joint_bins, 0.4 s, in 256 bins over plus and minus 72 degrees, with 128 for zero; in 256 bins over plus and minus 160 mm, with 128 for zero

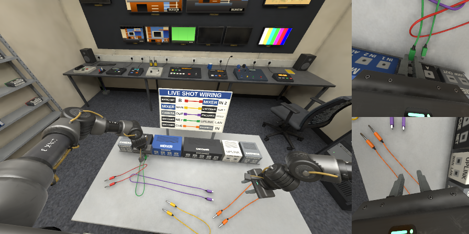R joints 82 61 -123 123 -41 -22 39, 370 -332 132, 11 20 -97, 97 17 15, 34. L joints 77 26 -121 82 -48 -12 -33, 540 251 55, 12 0 -99, -2 100 -1, 12. Torso joints 916. Base. Camera 134 8 798, 74 7 -67, 9 -100 0

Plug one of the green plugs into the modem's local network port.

128 128 128 127 128 128 128 79 144 136 131 158 113 126 147 1 129 128 128 128
